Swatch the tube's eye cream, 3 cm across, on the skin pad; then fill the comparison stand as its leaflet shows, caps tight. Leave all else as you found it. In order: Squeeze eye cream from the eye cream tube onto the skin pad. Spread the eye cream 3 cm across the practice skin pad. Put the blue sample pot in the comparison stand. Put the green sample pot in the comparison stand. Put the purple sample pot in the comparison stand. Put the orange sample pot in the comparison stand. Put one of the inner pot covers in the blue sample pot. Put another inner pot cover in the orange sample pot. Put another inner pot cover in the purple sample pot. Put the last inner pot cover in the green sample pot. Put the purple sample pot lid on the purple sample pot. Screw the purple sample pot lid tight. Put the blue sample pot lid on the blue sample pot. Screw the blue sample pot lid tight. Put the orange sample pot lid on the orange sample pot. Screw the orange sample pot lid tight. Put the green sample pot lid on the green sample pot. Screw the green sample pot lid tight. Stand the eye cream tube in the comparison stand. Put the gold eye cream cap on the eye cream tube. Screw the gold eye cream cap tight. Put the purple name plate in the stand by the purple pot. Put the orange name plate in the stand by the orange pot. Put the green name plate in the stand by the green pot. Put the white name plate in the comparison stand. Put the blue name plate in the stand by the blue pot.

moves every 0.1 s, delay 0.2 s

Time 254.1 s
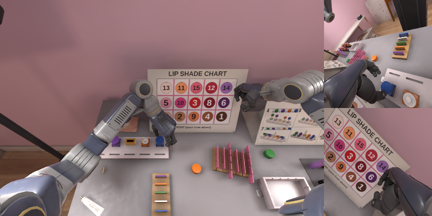C553 R581619341499600500479500598009t517530606i518564608m507543574r490540566l479539560e628580250 L508645314500600500419500559047t515484624i523422625m506422625r490461565l478461559e441622281 E500553

L520498484500482500500r500499501
L519498484500482500500
L518499484501482499500
L518500485501482499500
L518500485500482500500
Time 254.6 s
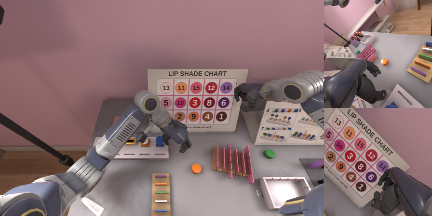C553 R581619341499600500479500598009t517530606i518564608m507543574r490540566l479539560e628580250 L518644307499600500405500531047t515484624i523422625m506422625r490460566l478461560e444628272 E500553

L519500485500482500500
L519501484500482499500
L519502484500482499500
L520504483501482500500
L521507483501482500500
